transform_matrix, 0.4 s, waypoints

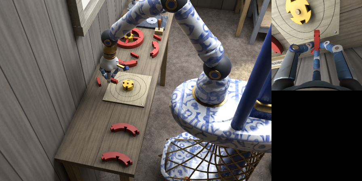R 545 -11 78, 10 0 -99, 70 71 8, 12, tips 0 -15 146, 12 8 147, -11 6 145. Base. Camera 173 880 1047, 17 -65 -74, -97 -24 -2
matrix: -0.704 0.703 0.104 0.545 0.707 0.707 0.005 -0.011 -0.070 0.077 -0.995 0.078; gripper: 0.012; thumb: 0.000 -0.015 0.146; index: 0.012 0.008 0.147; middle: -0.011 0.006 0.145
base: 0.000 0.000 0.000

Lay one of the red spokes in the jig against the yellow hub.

matrix: -0.870 0.485 0.090 0.523 0.490 0.871 0.036 -0.027 -0.061 0.075 -0.995 0.070; gripper: 0.000; thumb: 0.000 -0.010 0.144; index: 0.006 0.002 0.143; middle: -0.008 0.004 0.144
